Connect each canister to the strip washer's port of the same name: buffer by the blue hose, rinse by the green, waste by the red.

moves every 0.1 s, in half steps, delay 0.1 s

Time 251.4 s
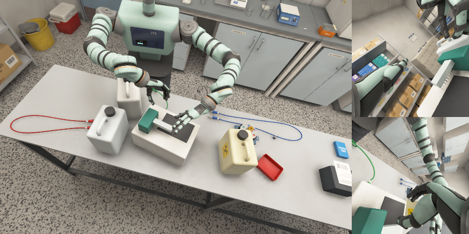C558 R493650361524589462585500553046t513510604i520568605m505569605e418633415 L520656335467589469562546563025t547413562i523379581m504371586e579644428

R431498474498526500500
R417498468498532500500
R413498468498534500500
R411498466496536500500
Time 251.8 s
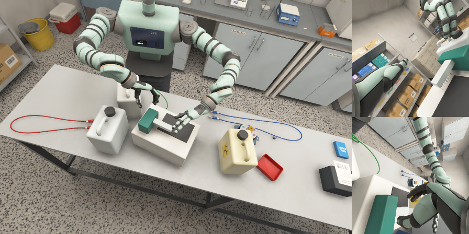C558 R478651355516589457594500535046t513510604i520568605m505569605e405635415 L520657335467589469562545563025t547413562i523379581m504371586e579644427

R412500464496536500500
R412500464498536500500e450496512
R412498464498536500500
R414496464498536500500
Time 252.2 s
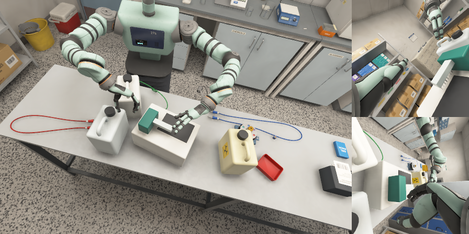C558 R458651346504588452600500508046t513510604i520568605m505569605e392635417 L520657335467589469562546563025t547413562i523379581m504371586e579644428

R417498466498534500500
R429498472496530500500
R448498480498522502500
R469498490498512502500
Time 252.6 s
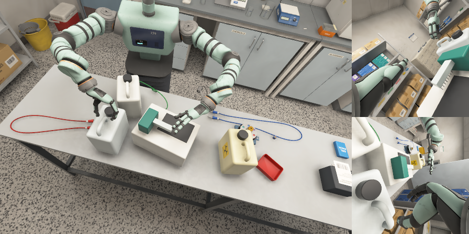C558 R440651338492587451598500482046t513510604i520568605m505569605e384634420 L520657335467589469562546563025t547413562i523379581m504371586e579644428

R486498496498506500500
hold
hold
R500496504
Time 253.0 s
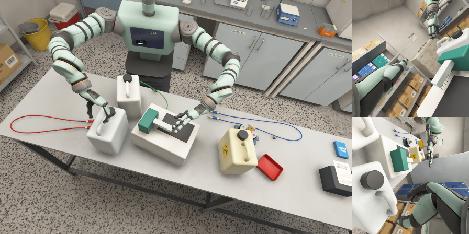C558 R436651336488587451597500476046t513510604i520568605m505569605e383634420 L520657335467589469562545563025t547413562i523379581m504371586e579644428

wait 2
R500512504
R500528502
R498538502
R498544504
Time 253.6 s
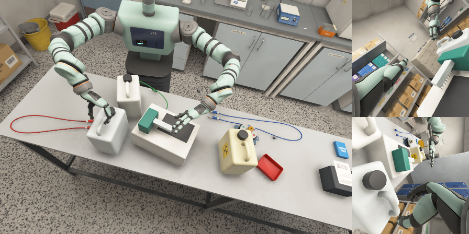C558 R436655336488586451597500476046t513510604i520568605m505569605e382636420 L520657335467589469562546563025t547413562i523379581m504371586e579644428

R498542504
R500534504
R500522504
R500512502
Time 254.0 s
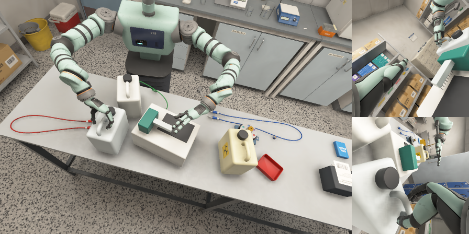C558 R436664336488586451597500476046t513510604i520568605m505569605e380641421 L520657335467589469562545563025t547413562i523379581m504371586e579644428

R500504502
hold
Rt500503500i500497500m500498500
Rt500505500i500495500m500496500
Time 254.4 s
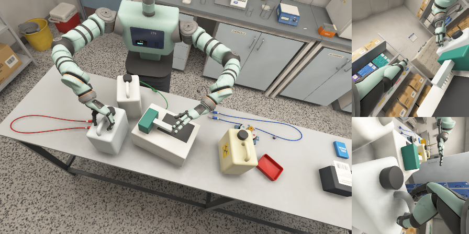C558 R436666336488587451597500477046t513510604i520568605m505569605e380643421 L520657335467589469562545563025t547413562i523379581m504371586e579644428

R498496504t500505500i500495500
Rt500504500i500495500m500496500
Rt500504500i500496500m501496500
Ri500496500m501496500
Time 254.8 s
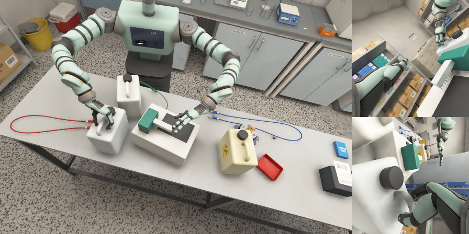C558 R436666336488587451597500477035t513515604i520562605m505564605e380643421 L520657335467589469562545563025t547413562i523379581m504371586e579644428

Rt500504500i500496500m500496500
Ri500496500m500496500
Rt500504500i500496500m500496500
Ri500496500m500496500
